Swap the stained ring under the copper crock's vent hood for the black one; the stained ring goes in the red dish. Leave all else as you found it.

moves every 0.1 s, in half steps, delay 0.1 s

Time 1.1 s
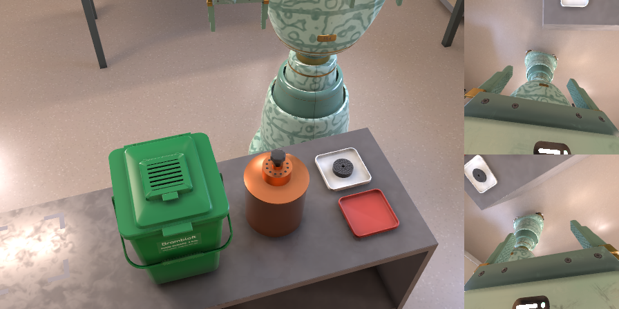C550 R495696516500600500400500494110e447646570 L582697539500600500400500493110e653640558

hold
R500498500
B503498499
L501498502 B507496498
B510494497
R499502498 B512493496
B515491494
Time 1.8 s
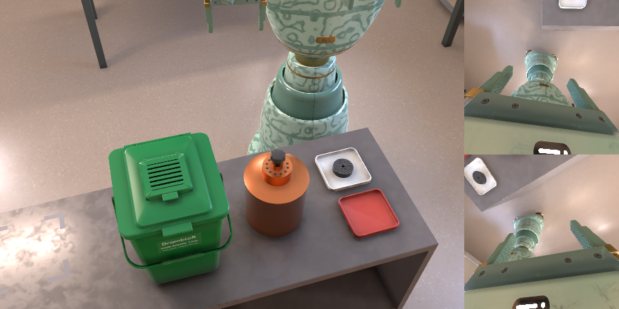C550 R493696514499600500400499494110e446645568 L581697536500600500400500494110e651640555

B518489493
B520488493
B522487493
L500500500 B524486492
B525485491
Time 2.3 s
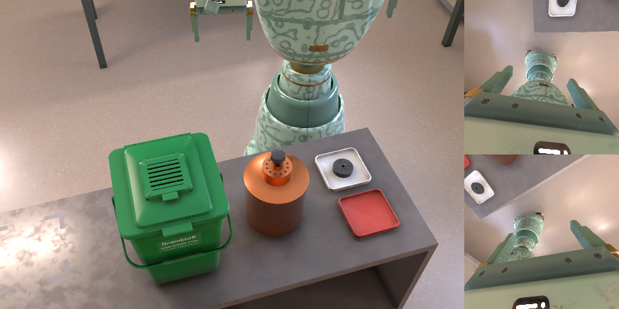C550 R485696505500600500400500497110e439646560 L573697525500600500400500497110e644640542

B526484491
B527484491
B528483491
B527483491
B527484491
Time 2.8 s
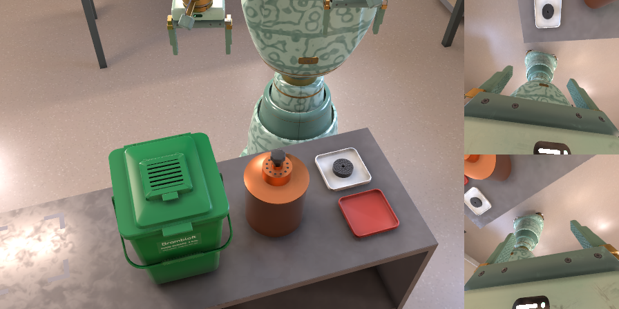C550 R473696493500600500400500500110e429646550 L562697510500600500400500500110e633640524

B526485491
B525485491
B523486492
B521487493
B520488493
